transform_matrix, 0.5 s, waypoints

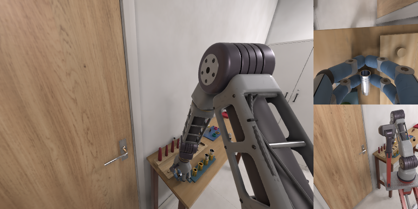R 713 66 17, 10 7 -99, 80 59 12, 0, tips 18 -7 144, 18 6 144, -18 13 146, -18 -15 146. Base. Camera 279 191 617, 94 1 -34, 1 -100 0
matrix: -0.598 0.796 0.099 0.713 0.802 0.593 0.073 0.066 -0.001 0.122 -0.992 0.017; gripper: 0.000; thumb: 0.018 -0.007 0.144; index: 0.018 0.006 0.144; middle: -0.018 0.013 0.146; ring: -0.018 -0.015 0.146
base: 0.000 0.000 0.000

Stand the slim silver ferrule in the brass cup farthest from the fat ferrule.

matrix: -0.534 0.845 0.027 0.715 0.816 0.507 0.278 0.050 0.221 0.170 -0.960 0.084; thumb: 0.018 -0.005 0.143; index: 0.018 0.003 0.142; middle: -0.018 0.003 0.142; ring: -0.018 -0.005 0.142
